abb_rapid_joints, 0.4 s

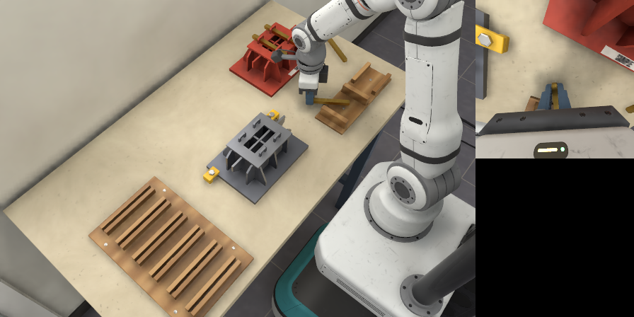R joints 18 19 127 -8 40 -39, 417 -135 16, -12 -6 -99, 48 -88 0, 11. Torso joints 434. Camera 71 586 928, 35 -41 -85, -76 -64 0
MoveAbsJ [17.5,18.6,127.1,-8.4,40.3,-39.5], vmax, fine, tool0;
g_MoveTo 11.3;
Set_torso [434.5];

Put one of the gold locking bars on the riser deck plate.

MoveAbsJ [15.9,15.0,124.9,-6.5,45.9,-38.3], vmax, fine, tool0;
g_MoveTo 0.4;
